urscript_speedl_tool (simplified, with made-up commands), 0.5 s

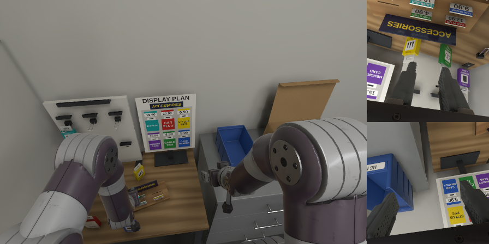R 126 605 368, -9 80 60, -99 0 -14, 94. L -230 723 347, -22 73 65, -94 2 -34, 36. Base. Camera 1653, 0 68 73, 100 0 0

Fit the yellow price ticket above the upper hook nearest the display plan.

right: speedl(in_tool([0.000, 0.000, 0.000, 0.00, 0.00, 0.00]), a=5)
right: rq_move(0)
left: speedl(in_tool([0.048, 0.002, 0.000, -0.06, -0.04, -0.02]), a=5)
left: rq_move(158)
set_base([0.000, 0.000, 0.000])
